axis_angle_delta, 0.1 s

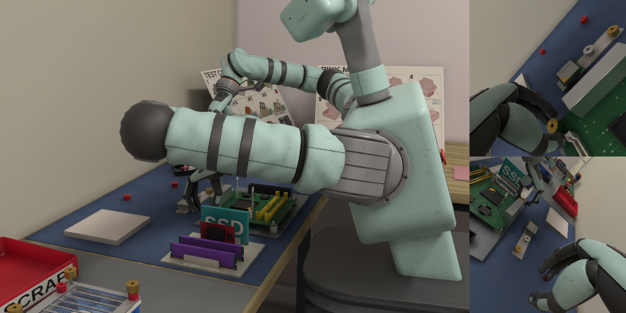R 508 -281 130, 0 0 -100, 34 94 0, 25, tips 12 20 104, 20 58 106, 5 58 106. L 446 7 38, -1 0 -100, -100 8 1, 22, tips 13 -22 104, 20 -57 106, 5 -57 105. Base. Camera 82 979 449, 28 -92 -27, -96 -29 0

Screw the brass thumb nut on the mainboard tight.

right gripper: 2.6; thumb: 0.0 0.0 0.0; index: 0.0 0.1 0.0; middle: 0.0 -0.1 0.0
left position: 0.0 0.0 0.0; gripper: 1.7; thumb: 0.0 -0.3 0.0; index: 0.0 0.5 -0.1; middle: 0.0 0.3 0.0
base: 0.0 0.0 0.0
